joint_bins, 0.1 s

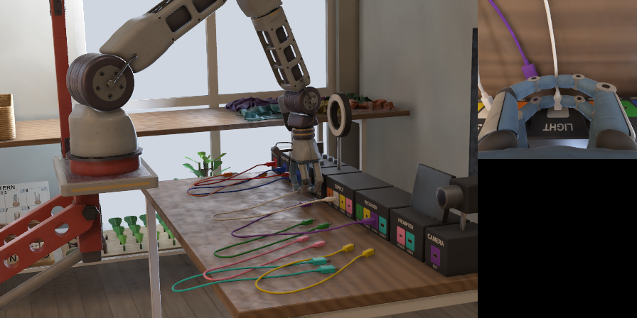R joints -13 51 105 -2 23 -75, 803 122 24, 3 -1 -100, 0 100 -1, 0, tips 18 -8 129, 18 6 128, -18 11 131, -18 -11 131. Torso joints 446. Base. Camera 85 -1744 527, 27 94 -20, 96 -28 -3

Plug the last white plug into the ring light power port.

128 128 128 128 128 128 0 128 128 128 128 128 128 128 128 128 128 128 128 128 128 128 128
